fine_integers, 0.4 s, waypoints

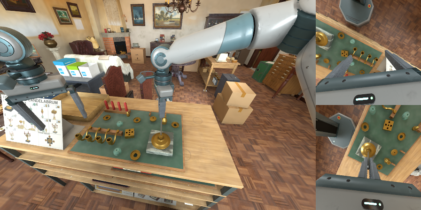R 522 3 1102, 0 0 -100, 97 25 0, 8. L 419 384 1148, 0 0 -100, -50 87 0, 128. Base. Camera 142 6 1444, 80 3 -60, 4 -100 0
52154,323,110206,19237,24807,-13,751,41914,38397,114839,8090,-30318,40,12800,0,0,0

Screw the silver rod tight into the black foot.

52075,333,110226,20971,23354,-46,33,41913,38394,114857,8091,-30325,43,12800,-4,16,2
